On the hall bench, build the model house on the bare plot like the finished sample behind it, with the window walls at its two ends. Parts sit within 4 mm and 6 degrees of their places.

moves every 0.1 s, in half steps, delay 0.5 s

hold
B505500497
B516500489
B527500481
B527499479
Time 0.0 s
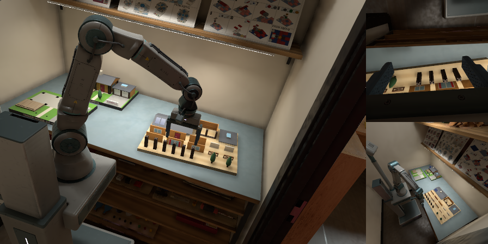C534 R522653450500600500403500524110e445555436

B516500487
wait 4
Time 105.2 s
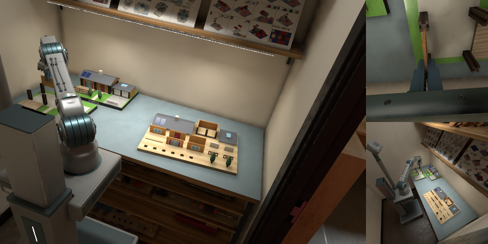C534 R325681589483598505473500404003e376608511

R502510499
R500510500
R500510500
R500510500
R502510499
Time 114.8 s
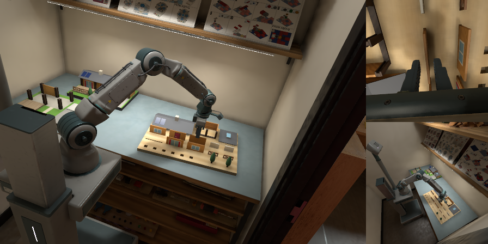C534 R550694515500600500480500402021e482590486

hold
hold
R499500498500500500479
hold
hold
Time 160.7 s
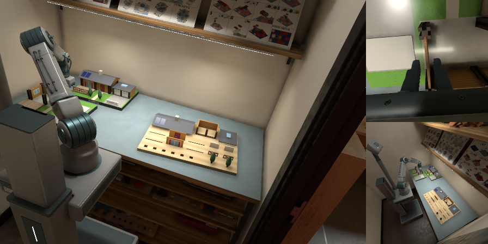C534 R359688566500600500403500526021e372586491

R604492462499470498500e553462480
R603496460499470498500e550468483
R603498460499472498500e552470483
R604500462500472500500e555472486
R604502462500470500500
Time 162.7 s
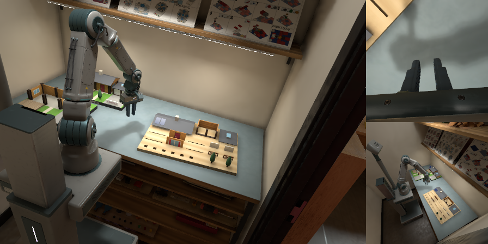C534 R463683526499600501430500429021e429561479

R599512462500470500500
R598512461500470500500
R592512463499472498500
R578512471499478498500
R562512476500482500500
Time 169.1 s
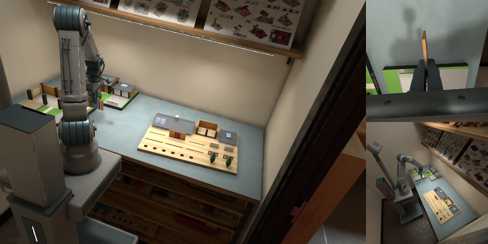C534 R403675539498600501476500403003e410560474

R399494532e448528521
R397494530
R396494531501502502500
R397496533
R399498532
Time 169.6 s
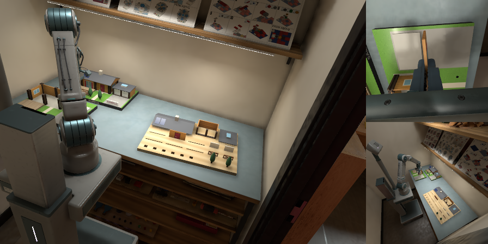C534 R375673548497600501475500403003e399565481

R396498528501500502500
R397500530
R406502528
R416506525501502502500
R434508519
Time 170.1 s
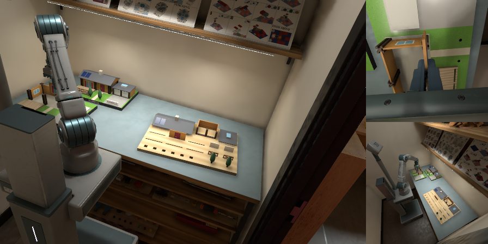C534 R347672556496600501473500404003e385576488

R452512513
R475516506
R491518502
R500512500
R500506500
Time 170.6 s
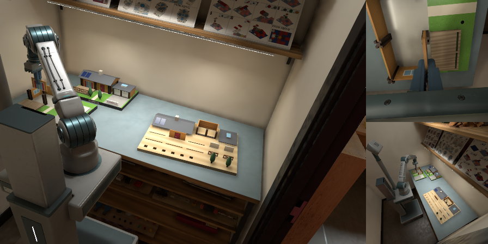C534 R322672564496600502473501404003e373590495

R500502500
hold
hold
hold
R503500500
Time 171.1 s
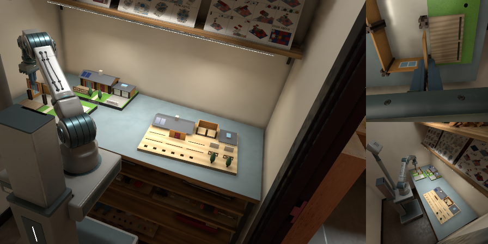C534 R317676565496600502473501404003e370594497

R504502502
R506504501
R504506499
R504506499
hold
R502504499
R502504499
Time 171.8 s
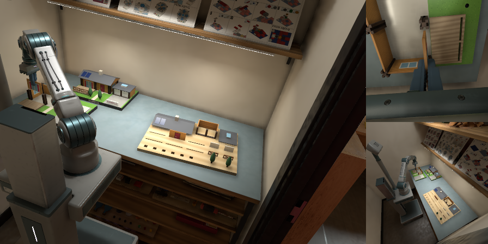C534 R318677565496600502473501404003e371594497

R502504499
R503502500
R503502500
R502502499
R500504500499500498500
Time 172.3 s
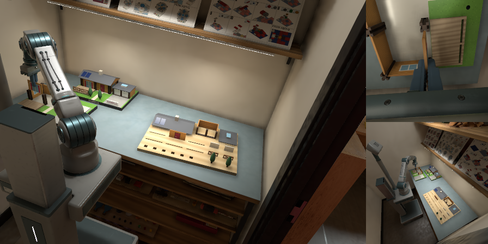C534 R319678565496600502473501404003e371594497

R498506501498500497500
R498510501499500496500
R499512498499500496500
R499510498499500496500
R498510501e487512500
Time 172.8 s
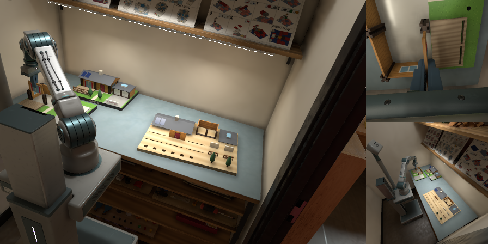C534 R319679565496600502473500404003e371594497

R501510502
R502510499
R502510499
R500512500
R500512500
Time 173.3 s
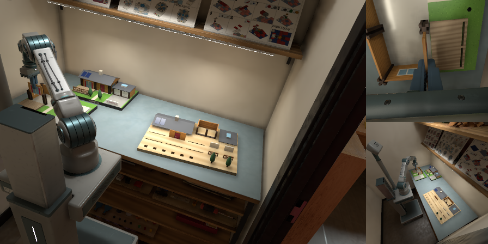C534 R318682565499600501473500404003e368597498

R500510500
R500508500
R500510500
R500510500
R502510499
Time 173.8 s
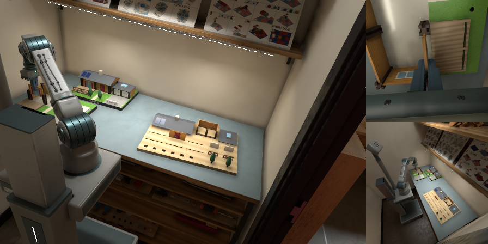C534 R318685565500600501473500404003e368599498

R502510499
R500510500
R500510500
R500510500
R502512499
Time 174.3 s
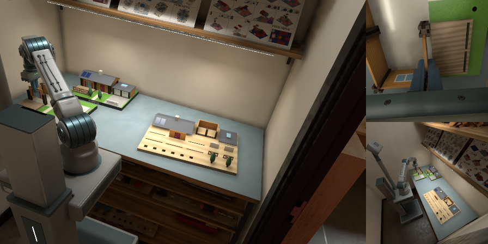C534 R318688565499600501473500404003e367600499

R502512499
R500510500
R500510500
R500510500
R503510500
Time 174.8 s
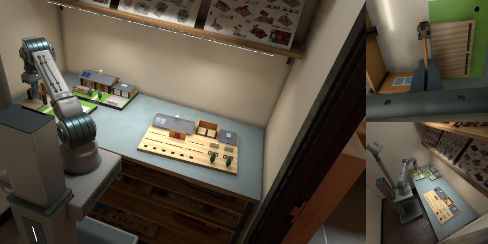C534 R318691565499600501473500404003e367601499

R503510500
R500508500
R500504500
hold
hold
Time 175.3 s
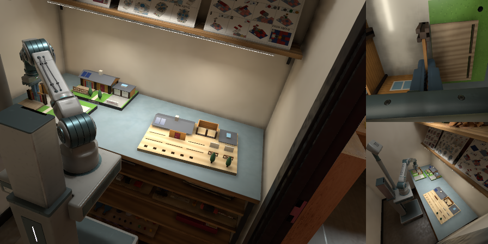C534 R318694565499600501473500404003e366602500

hold
hold
R503502500
hold
hold
hold
R500502500500500500518
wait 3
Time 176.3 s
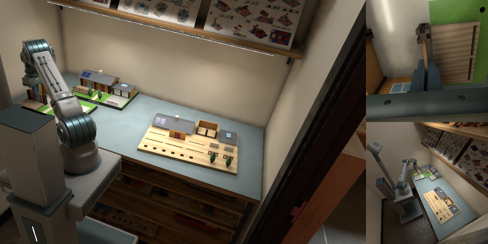C534 R318695565499600501473500404003e366602500

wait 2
R500486500
R503472500
R504462499
R513460498
R541464491
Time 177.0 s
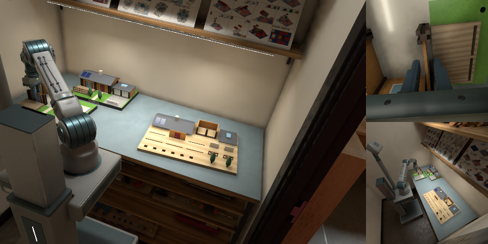C534 R318695566499600501473500404021e366603500

R569468485
R593476480
R603484477500498500500e549436475
R609490478
R608492476
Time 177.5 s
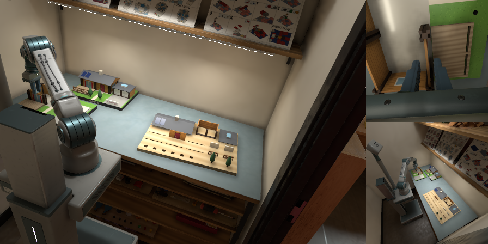C534 R322686565499600501473501404021e370596498

R610496477499498498500
R609498475
R608498476
R608498476
R608500476
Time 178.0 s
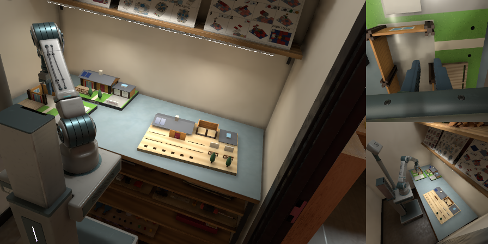C534 R349682559499600501473501404021e384579492

R608502476500498500500e544474482
R609502478
R610502477
R610502477
R608502476499498498500
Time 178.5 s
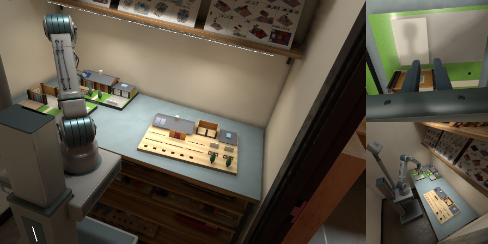C534 R379682552499600501474500403021e399569487

R608504476
R608504476
R608504476
R608504476500498500500e538496497
R608506476e536498498
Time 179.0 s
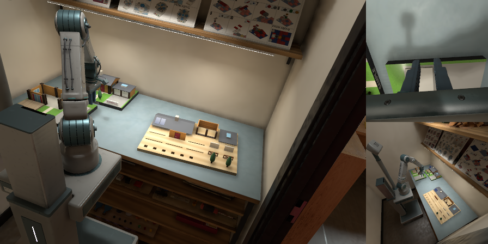C534 R408683546499600500476500403021e411564483

R609506475e540500500
R610506477
R609506478
R608506476499498498500
R608506476
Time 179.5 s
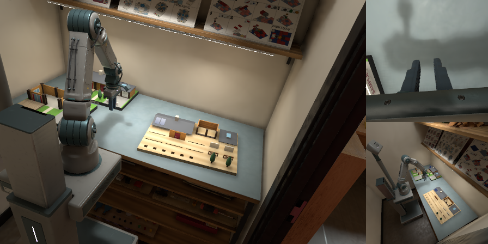C534 R437684539499600500477500403021e423562481

R608506476
R608506476
R609506475500498500500e547516509
R609506475
R608508476
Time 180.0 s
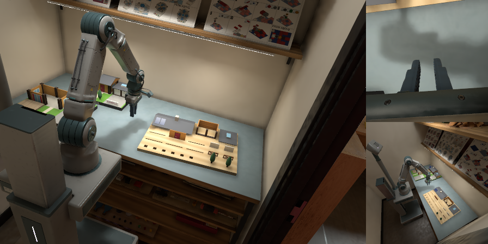C534 R466686533499600500478500402021e436564482

R608508476
R603510477502498499500
R596510478
R583508480
R568508487
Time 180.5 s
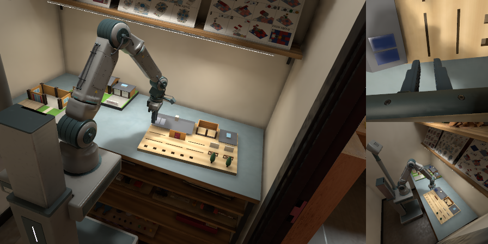C534 R495688526499600500479499402021e450568484

R546508491
R528510494e514514509
R513506498
R503506500
hold
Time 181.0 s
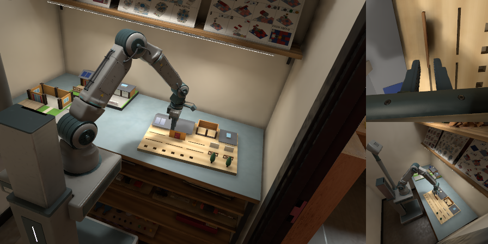C534 R519690521499600500480500402021e464575484

hold
hold
hold
hold
R499500498
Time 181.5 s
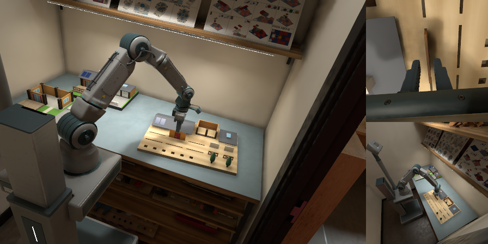C534 R523692520499600500480500402021e466577486

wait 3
R500508500
R500518500
R499526498499500498500
R499530498
R500526500
R502518499
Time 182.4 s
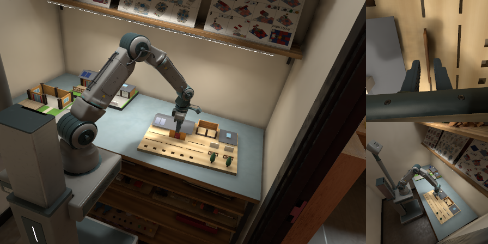C534 R523692520499600500480500402021e467577486

R502508499
R500504500
R498502501
hold
R500500500500498500479
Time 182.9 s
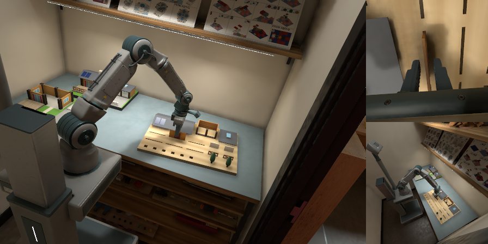C534 R523699520500600500480500402021e469580488

hold
R500500500500500500500
hold
hold
hold
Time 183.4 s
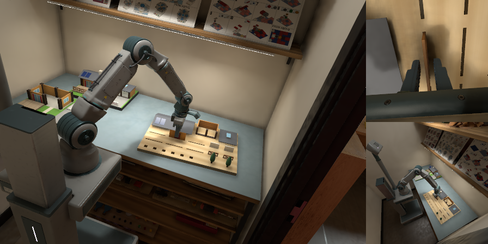C534 R523700520500600500480500402017e469581488

R500490500
R500480500
R496470501
R487464502
R459460509
R432460516
R412466519500502500500
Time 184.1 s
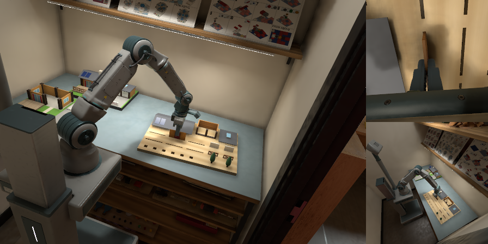C534 R523698520500600500480500402003e468580487

R403472521
R398476522500502503500e437470490
R396478521e437472490
R396482521
R397482523
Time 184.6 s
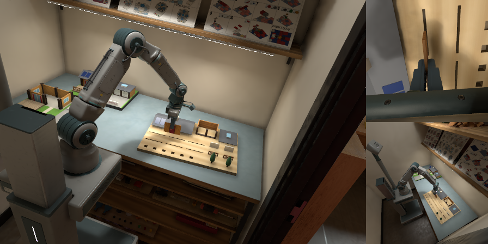C534 R510688523500600500480500402003e458571484

R397484523501502502500
R394486522
R396486521
R397486523500502503500
R396488521
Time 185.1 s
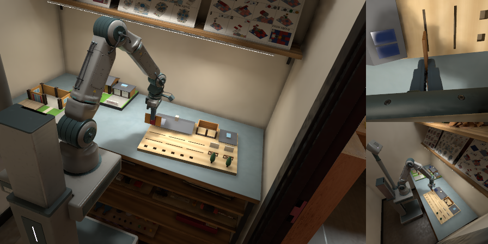C534 R482682529500600500479500402003e441564480

R396488521
R394488522
R395490524501502502500
R397490523
R396490521
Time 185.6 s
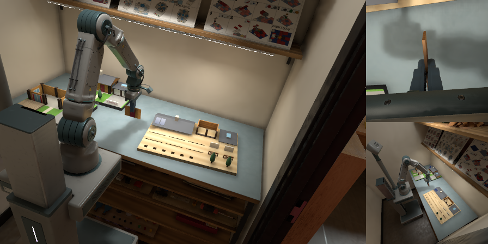C534 R454679535498600500477500403003e430560476

R394490522500500503500e461504505
R394490522
R396490521501502502500
R396492521
R396492521
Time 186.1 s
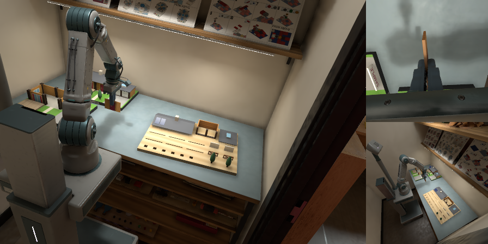C534 R426676541498600501476501403003e421559475

R394492522500500503500
R396494521500502503500
R396494521
R396496521
R396496521
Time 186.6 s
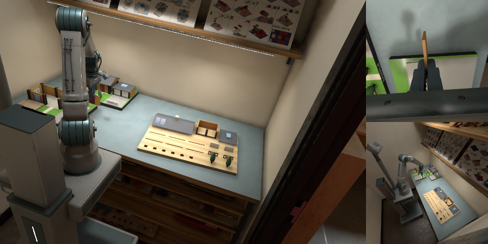C534 R397673547497600501475501403003e411561478

R396496521501502502500
R398498522e447530520
R406502521e447532520
R415504517
R432508513500500503500
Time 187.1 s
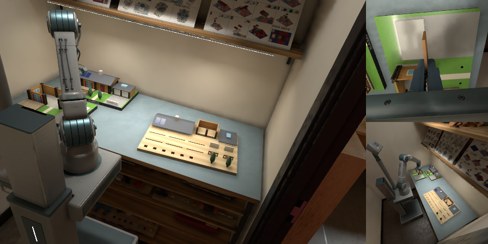C534 R369672552497600501474500403003e400567484

R453512511
R475518506
R491518502
R500514500
hold
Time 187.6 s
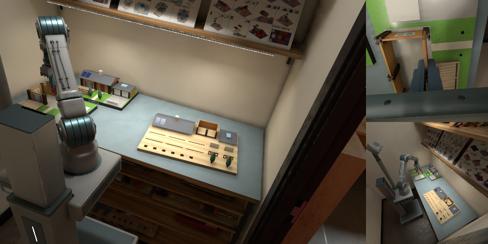C534 R345672558496600501473500404003e387575489

R503502500
hold
R500500500
hold
hold
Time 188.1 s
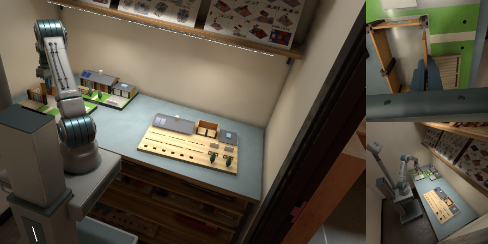C534 R342676558495600501473500404003e385578492

R504502499502502499500
R506504498
R504506499
R504506499
R503506500
R500506500
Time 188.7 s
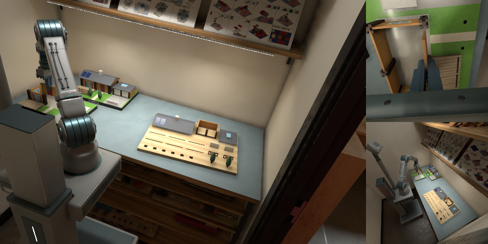C534 R342677558495600502473500404003e385578491

R500504500
R502504499
R503502498
R504502499
R503502500499500498500
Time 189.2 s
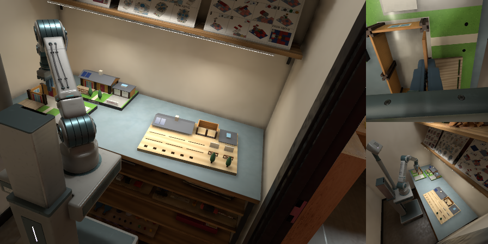C534 R343678558496600502472501404003e385578492

R500504500
R497508500499500496500
R497510500499500496500
R498510501499500496500
R498508501499500496500
